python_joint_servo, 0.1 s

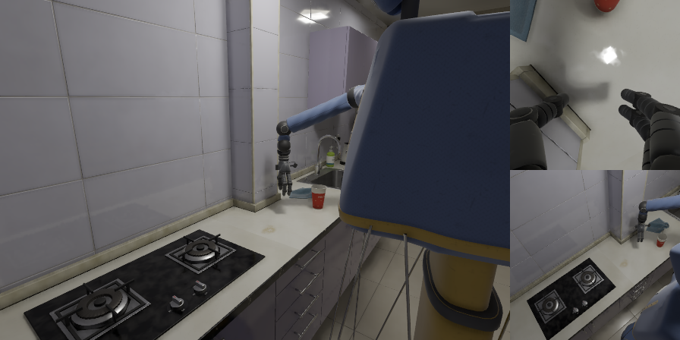R joints 96 75 -120 100 -67 -1 -15, 616 -633 122, -2 3 -100, -63 77 3, 87, tips 0 -56 177, 15 54 178, -15 54 178. Torso joints 906. Base. Camera 56 826 637, 44 -86 -25, -89 -45 -1
arm.servo_j([1.684, 1.307, -2.087, 1.742, -1.166, -0.012, -0.269])
arm.gripper.move(0.087)
arm.move_thumb(0.000, -0.056, 0.177)
arm.move_index(0.015, 0.054, 0.178)
arm.move_middle(-0.015, 0.054, 0.178)
torso.move(0.906)
base.move(0.000, 0.000, 0.000)

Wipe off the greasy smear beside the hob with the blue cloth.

arm.servo_j([1.702, 1.352, -2.107, 1.683, -1.168, 0.003, -0.299])
arm.gripper.move(0.088)
arm.move_index(0.015, 0.055, 0.178)
arm.move_middle(-0.015, 0.055, 0.178)
base.move(0.000, 0.000, 0.001)
